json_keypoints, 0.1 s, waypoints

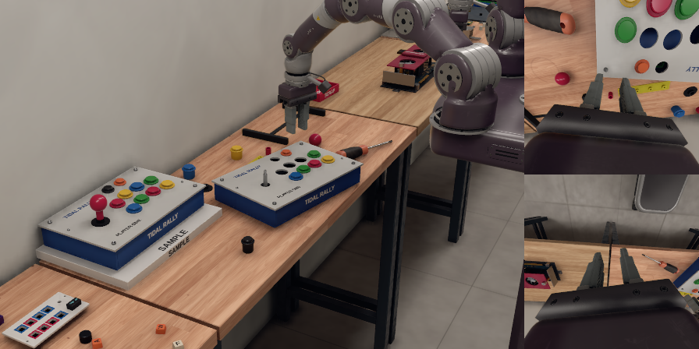R 254 -428 251, 1 0 -100, -26 97 0, 32. L 542 -12 113, 0 0 -100, 36 93 1, 32. Base. Camera -305 1644 893, 45 -78 -44, -87 -50 -1
{"right": {"points": [253.3, -428.4, 371.5, 260.6, -453.0, 251.4, 247.4, -403.1, 251.5]}, "left": {"points": [542.2, -12.1, 233.2, 551.7, 12.7, 113.3, 533.2, -35.7, 113.1]}, "base": [0.0, 0.0, 0.000]}

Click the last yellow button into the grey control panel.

{"right": {"points": [254.9, -425.4, 371.9, 262.4, -450.7, 252.0, 249.2, -400.7, 251.8]}, "left": {"points": [544.2, -9.5, 232.4, 553.3, 14.9, 112.4, 535.0, -33.6, 112.3]}, "base": [66.6, 34.1, 0.000]}
